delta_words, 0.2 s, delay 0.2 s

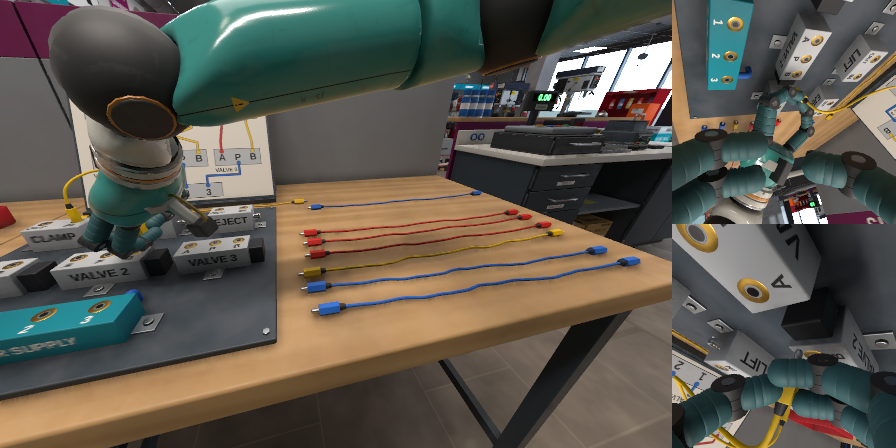R -263 145 277, -56 71 44, -32 30 -90, 0, tips 0 -10 130, 12 -1 128, -12 12 131. L -346 27 147, 50 66 56, -51 -30 81, 20, tips 0 19 129, 12 -17 130, -12 -18 131. Base. Head -26 26. Camera 1061, 0 43 90, 100 0 0

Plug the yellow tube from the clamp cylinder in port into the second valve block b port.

R left 3 down 2 away 6 ccw 1t500511493i500496497m500485490 L right 0 tipaway 0 open 1t500500500i500500500m500500500 B500500500 E500500
